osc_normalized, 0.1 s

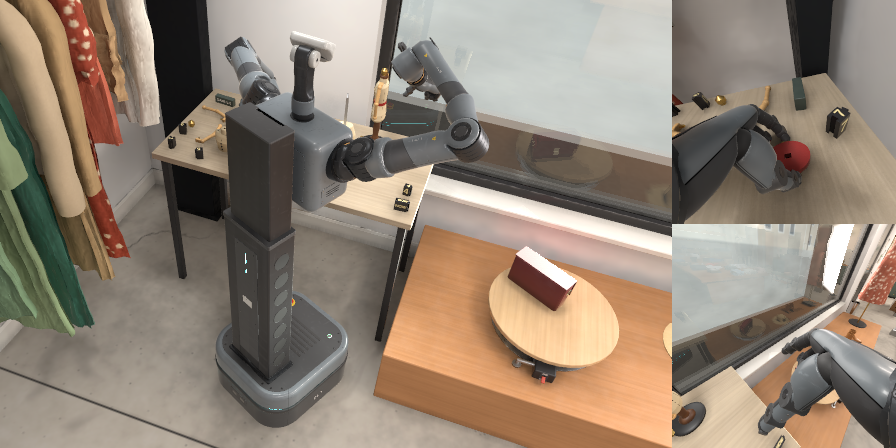R 482 -116 473, 33 38 -86, 77 -64 1, 67, tips 17 -10 123, 29 103 124, 6 44 75, -13 40 67. L 435 692 15, 33 22 -92, 63 -77 5, 29, tips 17 -14 124, 26 -76 125, 6 -44 66, -13 -40 59. Base. Camera -967 -1008 1428, 56 47 -68, 69 -72 8

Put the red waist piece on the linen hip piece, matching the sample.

[0.000, 0.000, 0.000, 0.000, 0.000, 0.000, -0.39, 0.000, 0.000, 0.000, 0.000, 0.000, 0.000, 0.000, 0.000, 0.000, 0.000, 0.000, 0.000, -0.005, 0.000, 0.021, 0.000, 0.000, 0.000, 0.71, 0.000, 0.000, 0.000, 0.000, 0.000, 0.000, 0.000, -0.006, -0.006, 0.000, -0.002, -0.008, 0.000, 0.000, 0.000]
